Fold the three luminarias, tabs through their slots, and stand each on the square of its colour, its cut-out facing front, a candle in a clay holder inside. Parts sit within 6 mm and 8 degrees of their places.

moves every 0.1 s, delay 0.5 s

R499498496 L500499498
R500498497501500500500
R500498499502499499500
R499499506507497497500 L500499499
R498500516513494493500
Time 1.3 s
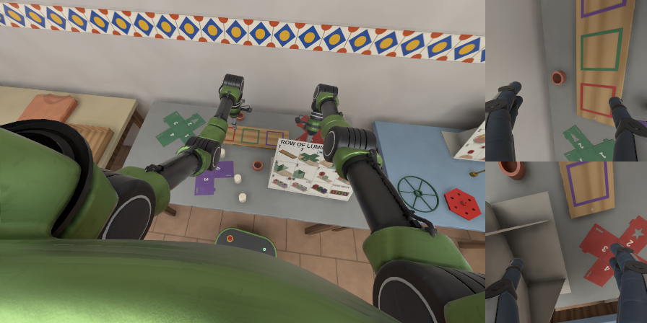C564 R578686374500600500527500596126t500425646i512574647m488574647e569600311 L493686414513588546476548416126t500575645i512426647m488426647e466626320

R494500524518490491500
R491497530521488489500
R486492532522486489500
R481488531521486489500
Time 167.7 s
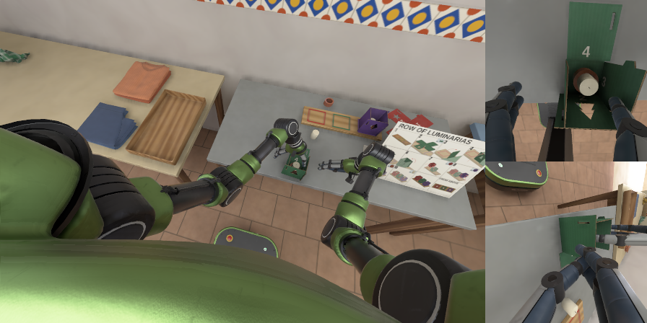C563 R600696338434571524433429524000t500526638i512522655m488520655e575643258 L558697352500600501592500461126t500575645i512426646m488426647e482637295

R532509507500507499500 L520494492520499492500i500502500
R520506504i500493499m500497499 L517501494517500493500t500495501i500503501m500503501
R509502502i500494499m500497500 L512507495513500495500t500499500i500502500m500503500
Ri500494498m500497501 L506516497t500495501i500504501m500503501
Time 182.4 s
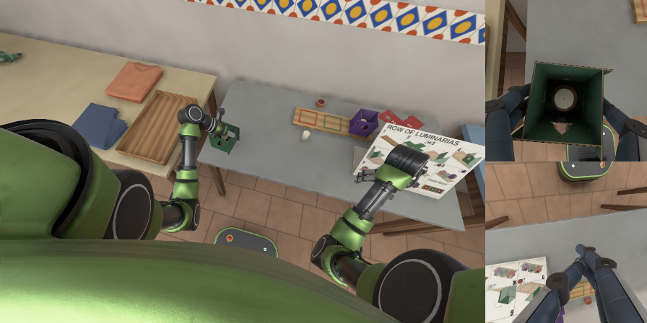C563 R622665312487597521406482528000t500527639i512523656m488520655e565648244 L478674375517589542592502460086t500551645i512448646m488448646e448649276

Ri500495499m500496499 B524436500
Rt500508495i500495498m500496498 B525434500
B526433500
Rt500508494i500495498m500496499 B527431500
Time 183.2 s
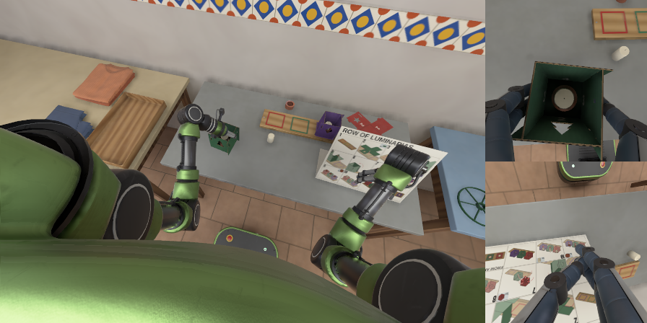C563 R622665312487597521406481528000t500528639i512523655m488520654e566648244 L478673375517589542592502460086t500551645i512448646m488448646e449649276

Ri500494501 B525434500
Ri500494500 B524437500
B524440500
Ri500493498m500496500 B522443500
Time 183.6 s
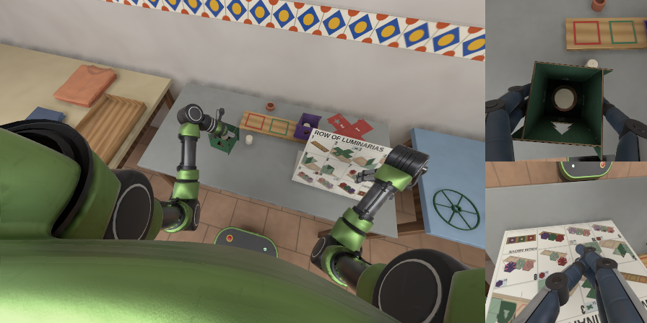C563 R622665312487597521406481528000t500528639i512523655m488521654e562648243 L477674375516589542592502460086t500551645i512448646m488448646e445649275

Ri500494499 B521446500
Ri500494498 B519451500
B517456500
Rt500507495 B515461500
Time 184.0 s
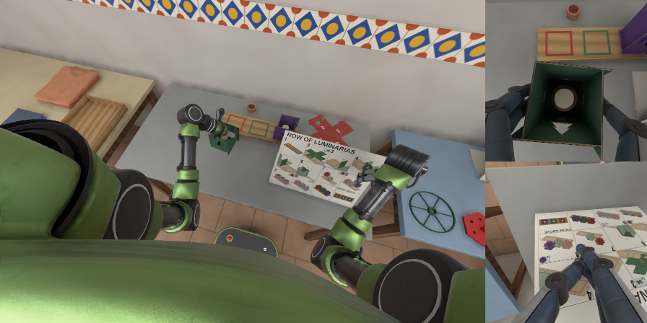C563 R621666312487597521406481528000t500527639i512524657m488520654e566648244 L477673375516589542592502460086t500551645i512448646m488448646e449649276

B513466500
B511473500
Ri500494500 B508479500
Rm500496499 B506485500
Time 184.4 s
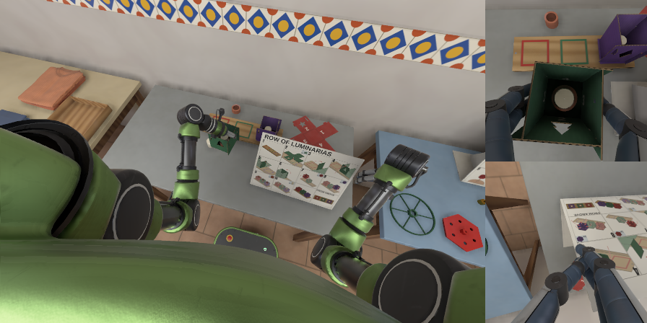C563 R621666312487597521406481528000t500527639i512523656m488520655e563648244 L477673375516589542592502460086t500551645i512448646m488448646e446649276

Ri500494501 B503490501
Rt500508494i500494500m500496498
Rt500507496i500494499
Ri500494499m500496499
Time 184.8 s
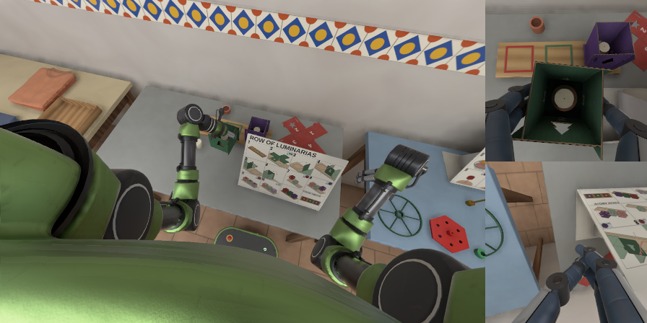C563 R621666312487597521406481528000t500528639i512523655m488521655e565648244 L477673375516589542592502460086t500551645i512448646m488448646e448649276

R499499500i500493498m500496500
Rt500504497i500494498
Rm500495501
Ri500494498m500495500
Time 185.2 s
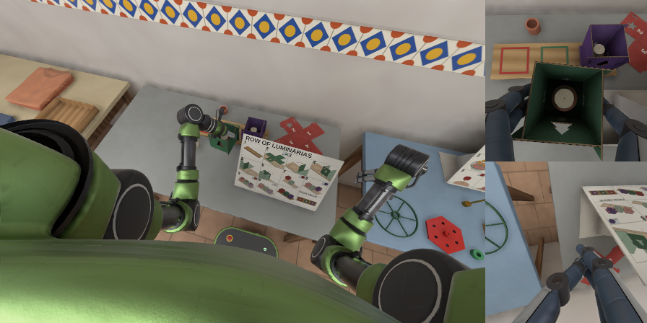C563 R621665312487597521406481528000t500528639i512524657m488520654e566648244 L477673375516589542592502460086t500551645i512448646m488448646e449649276

Rt500505497i500494499
Ri500494500
hold
Rt500504497m500495498
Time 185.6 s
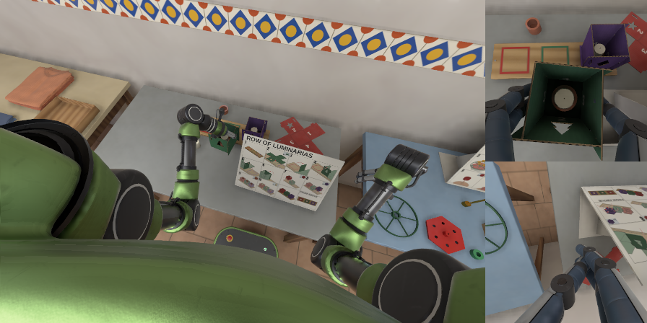C563 R622665312487597521406481528000t500528639i512523655m488521655e566648244 L478674375516589542592502460086t500551645i512448646m488448646e449649276

Rt500505497i500494500
Ri500494501
Ri500494500 L496502499500499500500
Rt500504497i500492499m500496500 L491506498500497500500
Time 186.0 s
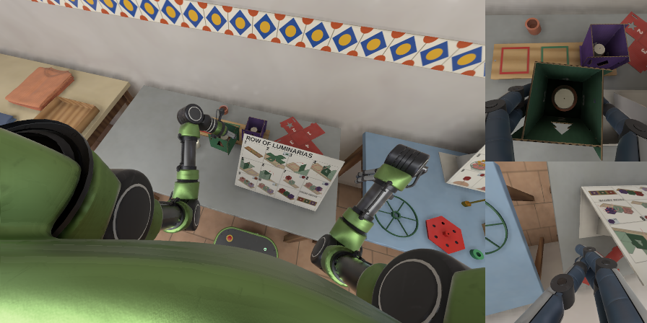C563 R622665312487597521406481528000t500528640i512523655m488521655e566648244 L478673375516589542592502460086t500551645i512448646m488448646e449649276

Ri500494499 L485512498499494499500
Ri500494499m500496501 L481516498499492499500
Rt500506496i500494498 L480517498499492499500
Rm500495501 L482514498499493500500
Rm500495500 L488509498499495500500
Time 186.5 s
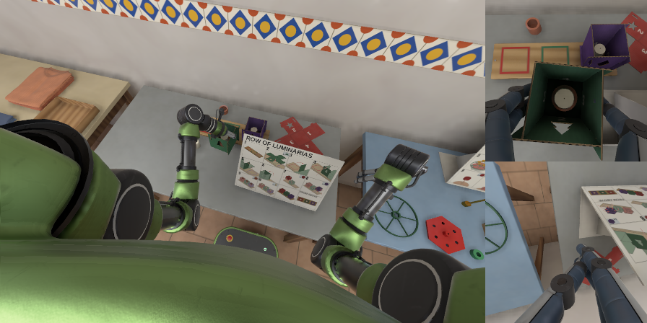C563 R622665312487597521406481528000t500527640i512524657m488520654e566648244 L476674375516589542592502461086t500551645i512448646m488448646e449649275

Rt500504497m500495499
Ri500494500m500495499 L498501499
Rm500496498
Rt500506496m500496498
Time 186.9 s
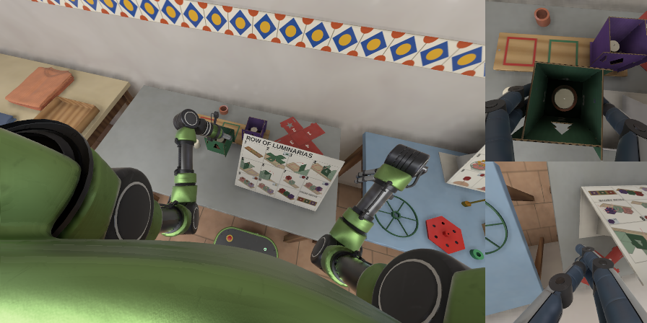C563 R622665312487597521406481528000t500527640i512523656m488521656e566648244 L470680375513590542595500470086t500551645i512448646m488448646e449649272

Ri500494500m500496498
Ri500494500m500496499 L500499502
Rt500505497i500493499m500496500 L503500509501500500500
Ri500493499 L506501519
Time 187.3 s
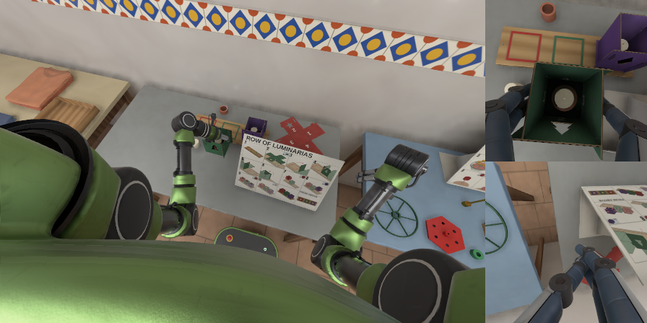C563 R622665312487597521406481528000t500527640i512523656m488521656e566648244 L469681375512590542596500472086t500551645i512448646m488448646e448649272

Ri500494498m500495501 L509502530502500499500
Ri500493498m500495500 L511503539502500499500
Ri500494498m500495500 L513503545503500499500
Rm500496499 L515503547503499499500
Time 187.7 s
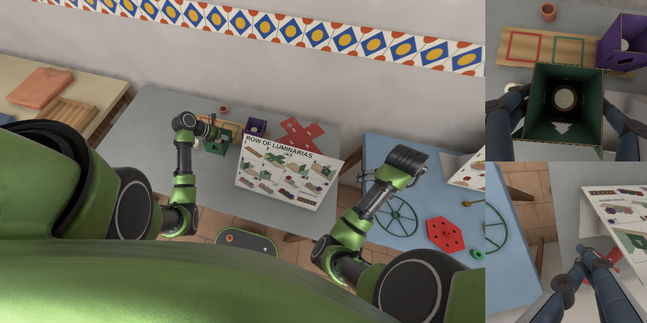C563 R622665312487597521406481528000t500528640i512524657m488520654e566648244 L469681376512590542596500472086t500551645i512448646m488448646e448649273

Ri500495500 L515503548503499499500
Rm500496498 L514503546503499499500
Rm500495498 L513504542
Ri500494500 L511506534502500500500
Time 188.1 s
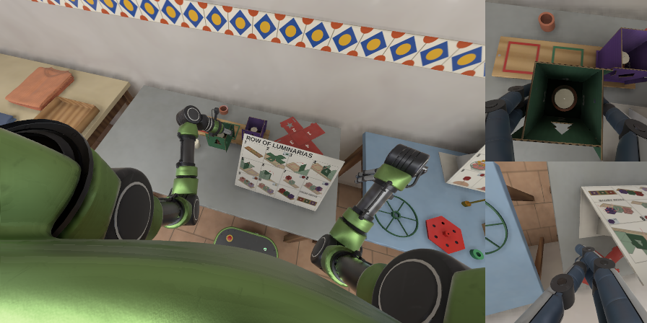C563 R622665312487597521406481528000t500527640i512522655m488521656e566648244 L473683388513589544596500472086t500551645i512448646m488448646e449647283

L507508523502500500500
L503511512
Ri500493499m500496500 L501515504
Ri500494499 L500516501
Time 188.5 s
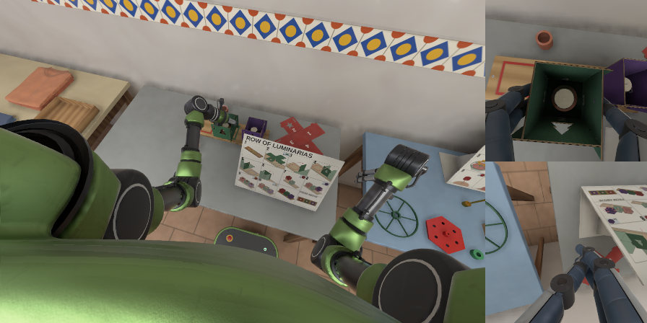C563 R622665312487597521406481528000t500527640i512523656m488521655e566648244 L477684402513588546596500473086t500551645i512448646m488448646e450644293

Ri500493498m500496501 L500515499
Ri500494498m500496500 L500514499t500490500i500508500m500508501
L500512499t500498500i500502500m500502500
L500508499t500501500i500499500m500499500
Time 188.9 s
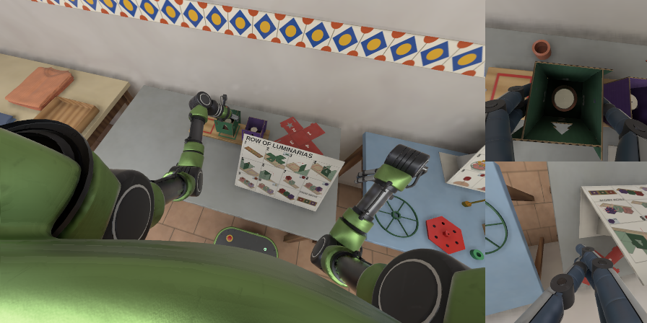C563 R622665312487597521406481528000t500527640i512524657m488520654e566648244 L480689410513587547596500473086t500551645i512448646m488448646e451640302

Rt500504497m500496499 L500504499t500503500i500498500m500498500
Ri500494500m500496498 Lt500503500i500497500m500497500
Lt500506500i500495500m500495500
Rt500505496i500494501m500496498 Lt500514500i500487500m500487500
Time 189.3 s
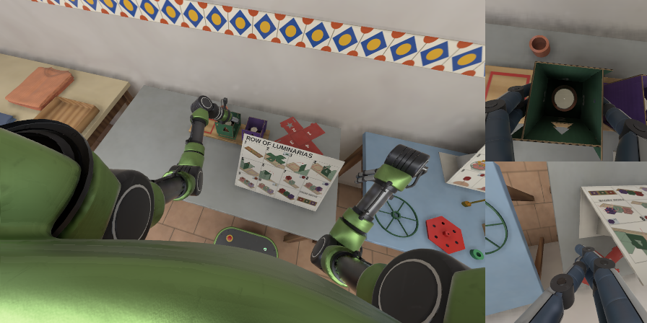C563 R622665312487597521406481528000t500527640i512522656m488521656e566648244 L480693411513587548596500473087t500551645i512448646m488447647e451640302

Rt500506496m500496499 Lt500512500i500489500m500490500
Ri500494500m500496500
Ri500494499 Li500498500
Rt500504497i500495499m500496501
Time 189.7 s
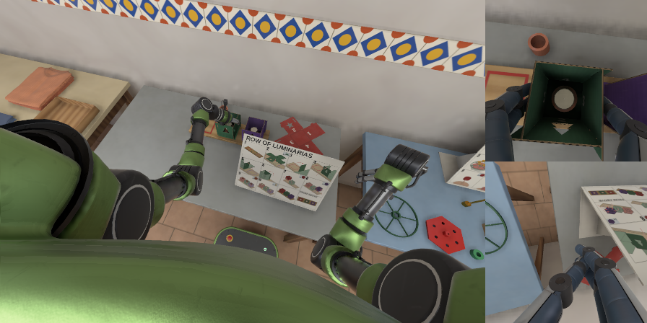C563 R622665312487597521406481528000t500527640i512523656m488520654e566648244 L480695411513587548596500473094t500555645i512445646m488444647e451640303

Rt500505497
Ri500494498
Rm500496499
Rt500504497
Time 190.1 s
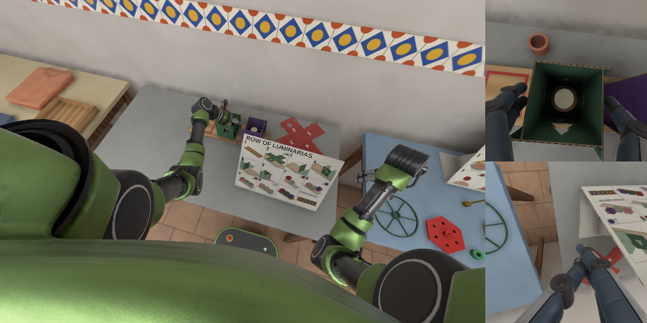C563 R622665312487597521406481528000t500527640i512524657m488520655e566648244 L480695411513587548596500473116t500567645i512434646m488434647e451640302

Rt500496502i500501500m500501499
Rt500468514i500518501m500519500
Rt500437517i500534498m500536498
Rt500407509i500547493m500550494
Rt500422497i500542490m500545490
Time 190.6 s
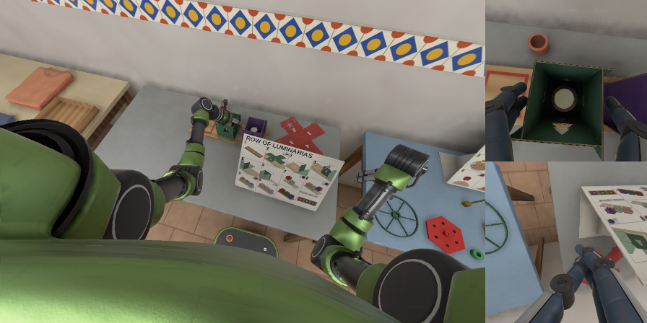C563 R622665312487597521406481528000t500527640i512522656m488521655e566648244 L480695411513587548596500473116t500567645i512434646m488434647e451640302

Rt500455491
Rt500477492i500513495m500513495
Rt500489495i500504498m500504498
Rt500493498i500500499
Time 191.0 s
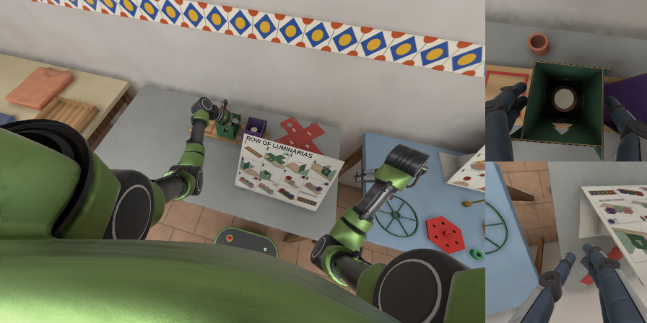C563 R622665312487597521406481528058t500475657i512550655m488549654e566648244 L480695411513587548596500473116t500567645i512434646m488434647e451640302

Rm500499500 L499495498
L498489496
L498481493
Rt500501500 L497474491
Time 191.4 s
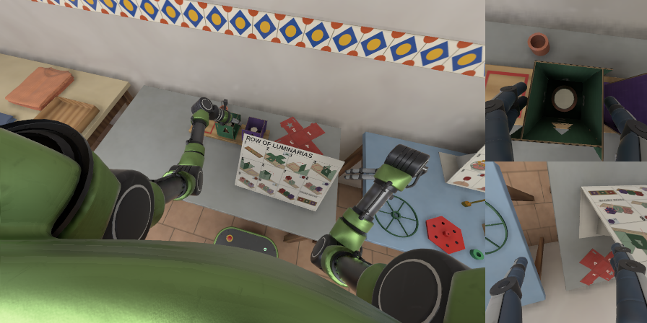C563 R622665312487597521406481528126t500428648i512576647m488576646e566648244 L480695411513587548596500473116t500567645i512434646m488434647e451640302

Ri500499500 L497469490
L497468490
Rt500501499m500499500 L497472491
L498477493
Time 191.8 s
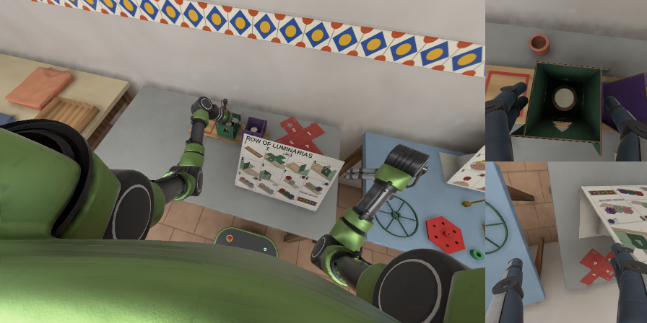C563 R622665312487597521406481528126t500423646i512575647m488575646e566648244 L480693410513587548596500473116t500567645i512434646m488434647e451640302

L498486495
L499492497
hold
L500499499
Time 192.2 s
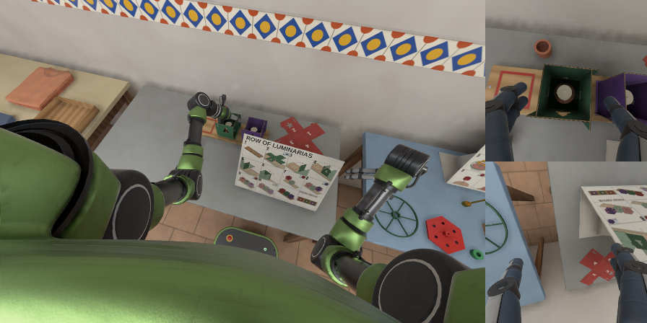C563 R622665312487597521406481528126t500425646i512574647m488575646e566648244 L479682407513587548596500473116t500567645i512434646m488434647e451642299

hold
hold
R500498499 L500498499
R500494499e501495501 L500494499e500494501
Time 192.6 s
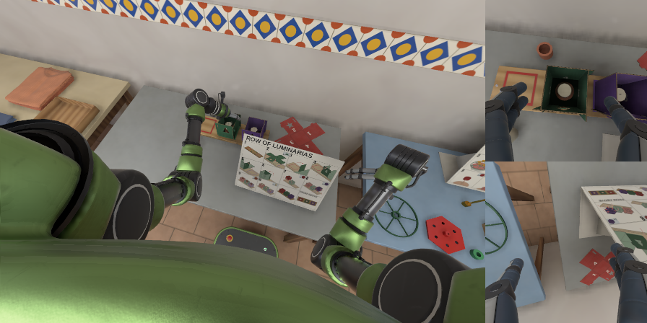C563 R622665312487597521406481528126t500425645i512574647m488574646e566648244 L478679406513587548596500473116t500567645i512434646m488434647e450642298

R500487499e500487501 L500486499e500487501
R499478499e501479501 L499478499e500479501
R499470499e502475502 L499470499e500474502
R499468499e502473503 L499469499e500473502
R500469499e502473503 L500469499e500473502
R500472499e501473502 L500472499e500473502
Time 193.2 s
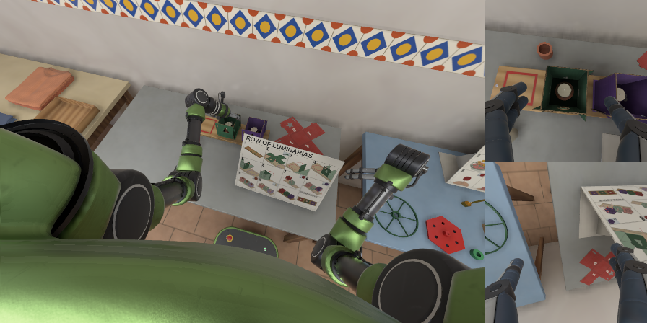C563 R622665312487597521406481528126t500425645i512574647m488574646e566648244 L478679406513587548596500473116t500567645i512434646m488434647e450641298

R500473499e501473501 L500472499e500473501
R500473499e500473501 L500472499e500473501
R500474499e500473500 L500473499e500473501
R499473499e500473501 L499473499e500473501
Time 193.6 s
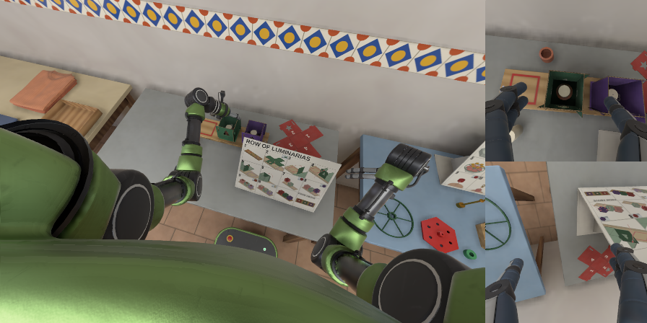C563 R622664312487597521406481528126t500425645i512574647m488574646e567648244 L478677406513587548596500473116t500567645i512434646m488434647e450642298

R499476499e500474500 L499476499e500473501
R499481499e498475498 L499481499e500475500
hold
hold
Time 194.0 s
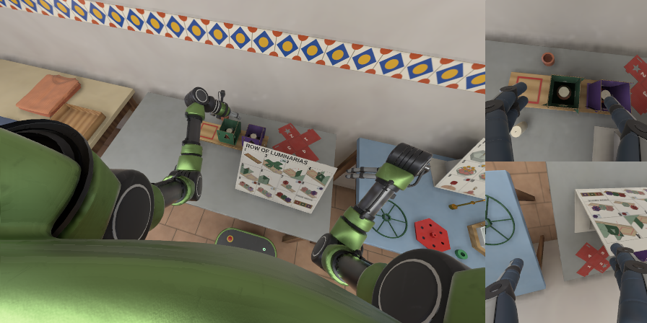C563 R622663312487597521406481528126t500425645i512574647m488574646e567648244 L478677406513587548596500473116t500567645i512434646m488434647e450642298

hold
hold
hold
B496504500
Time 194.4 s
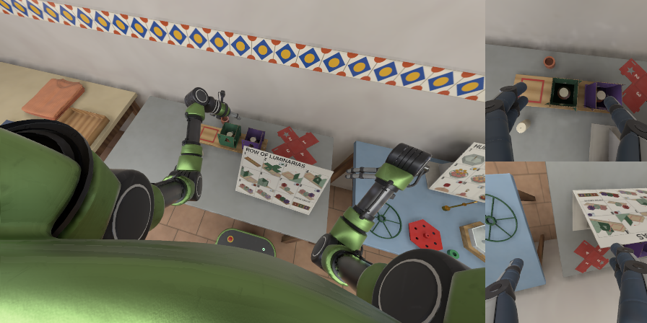C563 R622664312487597521406481528126t500425645i512574647m488574646e566648244 L478678406513587548596500473116t500567645i512434646m488434647e450642298

B487512499
B477521498
B472526498
R493495495 B476523498
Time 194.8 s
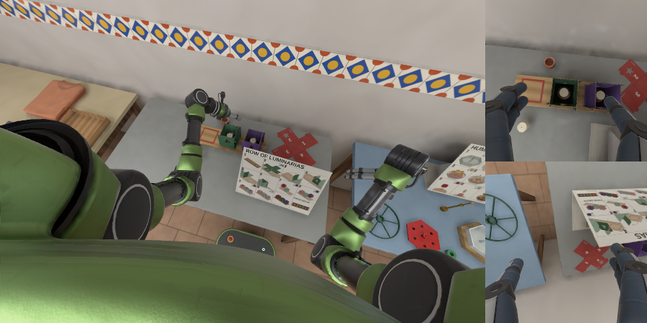C563 R622665312487597521406481528126t500425645i512574647m488574646e566648244 L478679406513587548596500473116t500567645i512434646m488434647e450642298

B486512499
hold
hold
hold
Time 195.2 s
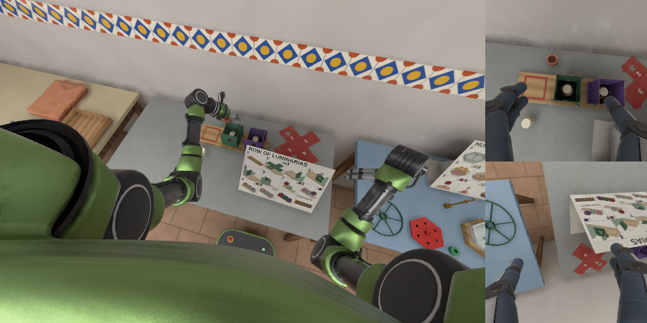C564 R620666311486597521406481528126t500425645i512574647m488574646e565648243 L477679405513587547596501473116t500567645i512434646m488434647e449642297

hold
hold
hold
hold
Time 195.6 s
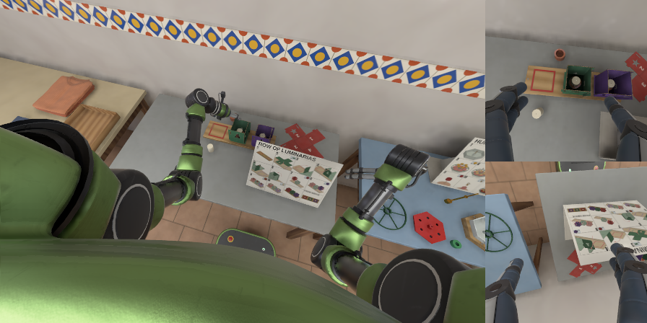C563 R623665313487597521406482528126t500425645i512574647m488574646e569648245 L480679407514587548596500473116t500567645i512434646m488434647e453642300

hold
hold
hold
hold
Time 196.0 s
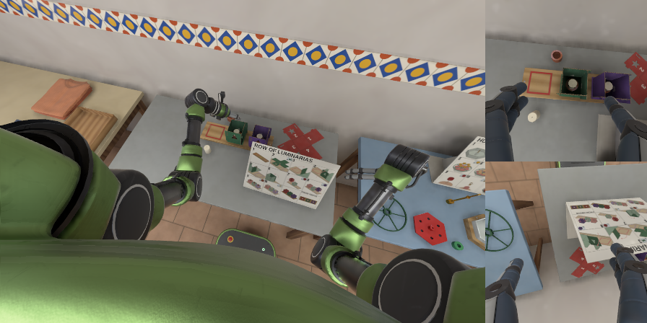C564 R621666311487597521406481528126t500425645i512574647m488574646e565648243 L477679405513587548596500473116t500567645i512434646m488434647e449642297

L500498498
R497498498500499500500t500508500i500493500m500493500 L497499496500499499500t500492500i500507500m500507500
R493499502500496500500t500513500i500488500m500487500 L495501493498498497500t500487500i500512500m500512500
R490500507499493501500t500512500i500489500m500488500 L493504489496497495500t500487500i500512500m500512500
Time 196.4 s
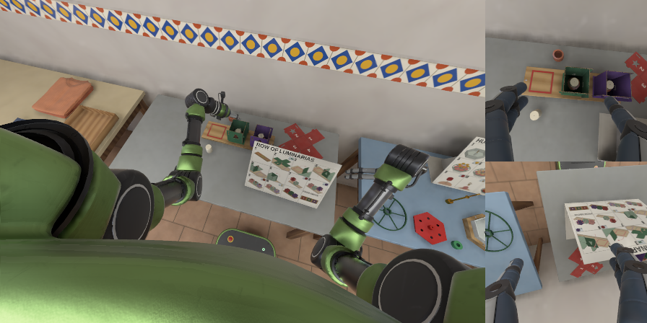C563 R622665312487597521406481528126t500425645i512574647m488574646e566648244 L478679406513587548596500473116t500567645i512434646m488434647e450642298

R485501512498488502500t500512500i500490500m500489500 L491508485493495492500t500488500i500512500m500512500
R481501516497484502500t500512500i500489500m500488500 L488510480491493490500t500487500i500512500m500512500
R477501519496481503500t500512500i500489500m500488500 L485512476490491487500t500488500i500512500m500512500
R474500520496480503500t500512500i500489500m500489500 L483513473489490486500t500488500i500512500m500512500
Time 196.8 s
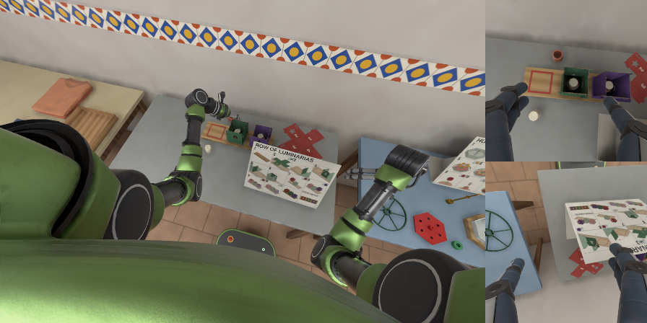C563 R621665312487597521405481526118t500432646i512567647m488567647e566648244 L478679405514587547597499474104t500561645i512440647m488440647e450642298

R473500521496479503500t500512500i500489500m500488500 L482514471489489485500t500488500i500512500m500512500
R472501521496479503500t500512500i500489500m500488500 L483513472489490486500t500488500i500512500m500512500
R473501523496478503500t500512500i500489500m500488500 L484513474490491487500t500488500i500512500m500512500
R474502523496478503500t500505500i500489500m500495500 L486511478491492488500t500493500i500508500m500507500
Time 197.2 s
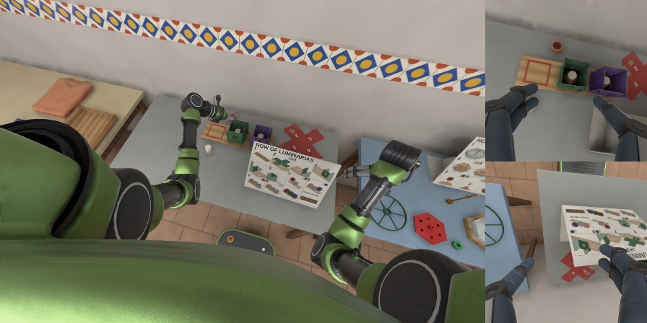C563 R615666317481597515403480511089t500447646i512554647m488552647e566648246 L474682399520589540597486482074t500546645i512454646m488454647e448644294

R474502524496478503500t500505500i500495500m500495500 L489509483493494491500t500496499i500503499m500503499
R474502523496479504500i500495500m500496500 L493506487495495493500t500498500i500501500m500502500
R473502523496479504500t500504499i500498499m500497499 Li500501500
R473502523496479504500t500501500m500498500 Lt500494499i500505500m500505500
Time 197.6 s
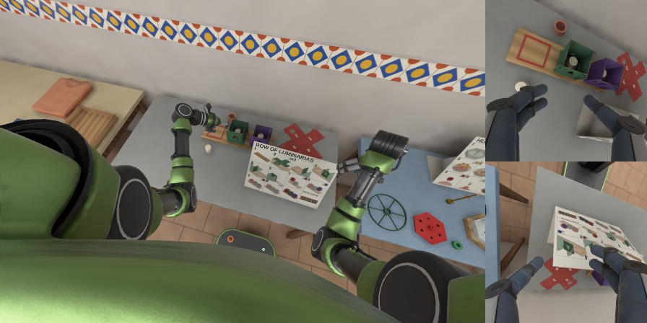C563 R606666325476597504404476488062t500461646i512542647m488539647e567647252 L469687390531590532595469496047t500532645i512467647m488468647e446646287

R473502524496478503500i500498500m500499500 L500500498499500500500t500499500i500501500m500501500
R473502524496478503500 Lt500498500i500501500m500502500
R473502524497478503500 L500499499t500494499i500505499m500505499
R473502523496479503500 Lt500499500i500501500m500501500
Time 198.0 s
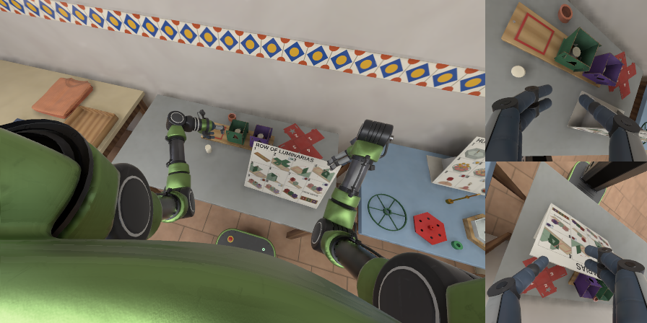C563 R598667332473596494410472468053t500465646i512535647m488535647e567645256 L466690385537589528592460504039t500528645i512471646m488472646e445647284

R473502523496479503500 Lt500502500i500502500m500501500
R473502523496479503500 Lt500504501
R473502523496479504500
R473502523496479504500
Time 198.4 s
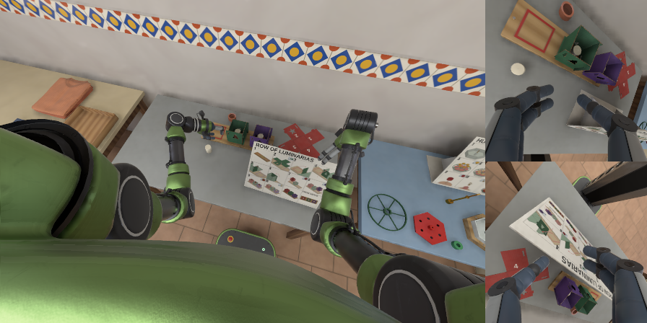C563 R588668341472594480424466445050t500466646i512533647m488533647e566642266 L466690385537589527592460505033t500524645i512474646m488475646e445647284

R472502523496479504500
R473502523497479503500
R475502521497480503500
R478501518498483503500
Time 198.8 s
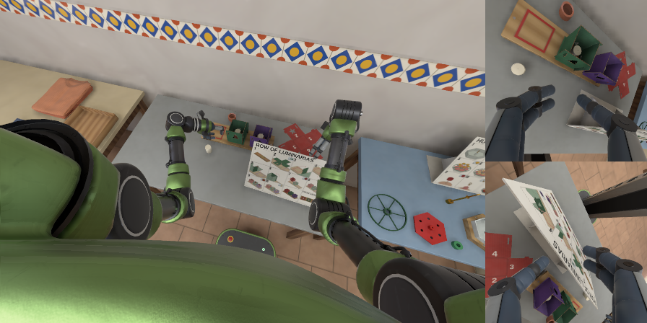C563 R579669349476592468441460430050t500466646i512533647m488533647e565638274 L466690385537589527592460505033t500525645i512476646m488476646e445647284

R483501513498487502500
R488500509499491501500
hold
hold
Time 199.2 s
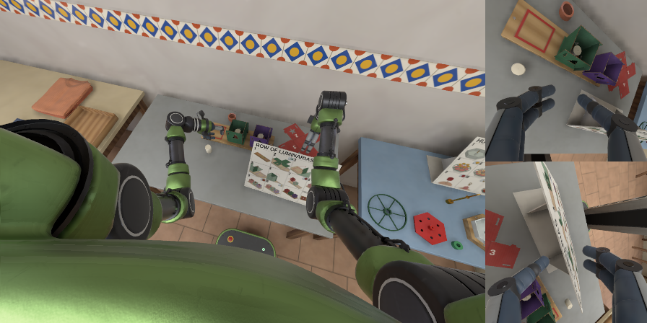C563 R570670357481589458461454420050t500466646i512533647m488533647e562633282 L466690385537589527592460505033t500526645i512476646m488476646e445647283

hold
hold
hold
hold
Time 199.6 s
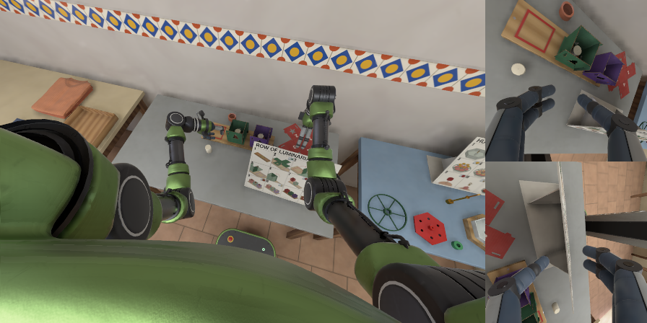C563 R565671361486588454473452417050t500466646i512533647m488533647e561630287 L466690385537589527592460505033t500526645i512476646m488476646e445647283

R501499498
hold
hold
R501500498
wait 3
R499506495 L498493500503499499500
R497513490500500501500 L496485501505499499500
R496520486 L493473503509498498500
R496523484 L491464504511497497500
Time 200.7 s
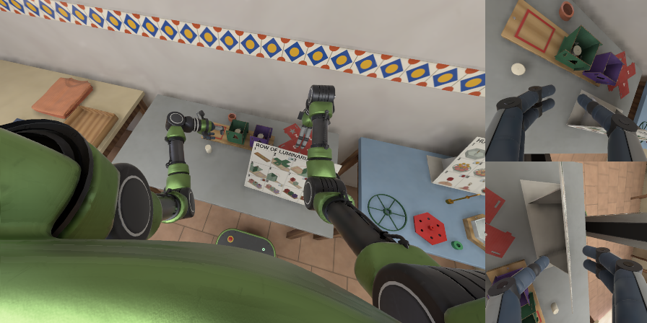C563 R565671361486588454473452417050t500466646i512533647m488533647e561630287 L466690385537589527592460505033t500526645i512476646m488476646e445647283

R496525484 L489454505515496496500
R496524485 L487447506517496495500
R496522487 L486442505519496495500
R497519489 L486440503519496495500
R498513492 L486440500519496495500
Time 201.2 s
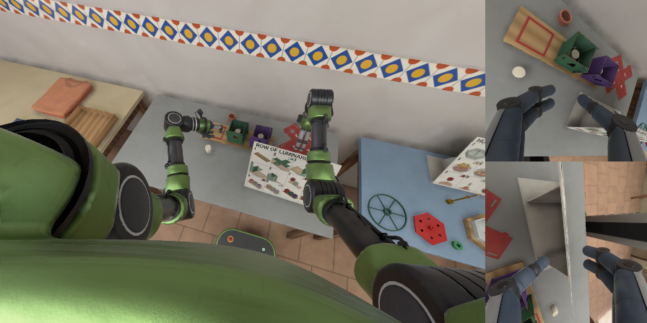C563 R564674359485588454473452417050t500466646i512533647m488533647e560632284 L465686385538587532591459504033t500526645i512476646m488476646e445647282

R500506495500500500500 L487441498519497496500
R500501497 L488447497517497496500
L490453497515498497500
L493464497511498498500
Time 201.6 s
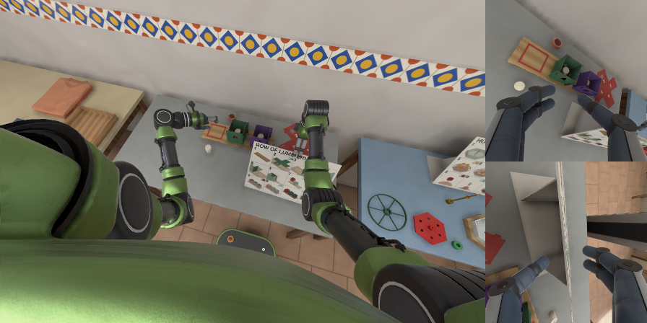C563 R563684354485587454473452417050t500466646i512533647m488533647e559636278 L460666389541576551588453499033t500526645i512476646m488476646e444648278

L495474497508499499500
L497485498505499499500
L499493498
hold
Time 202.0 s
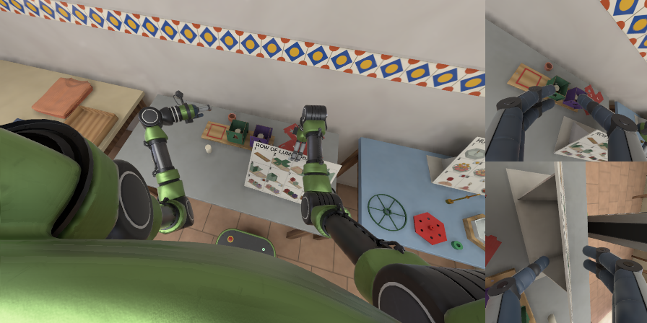C563 R562686352485587454473451417050t500466646i512533647m488533647e559637277 L456647389542561567586450493033t500526645i512476646m488476646e444649275

hold
hold
hold
hold
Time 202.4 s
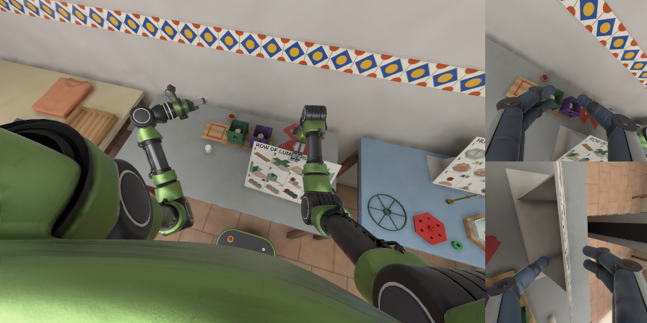C563 R562686352485587454473451417050t500466646i512533647m488533647e559637277 L454638389542554573585449489033t500526645i512476646m488476646e444649274

L501499498
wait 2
Rt500505500i500495500m500495500
hold
Rt500505500i500495500m500495500
Rt500505500i500494500m500495500
Rt500505500i500494500m500495500
Rt500505500i500494500m500495500
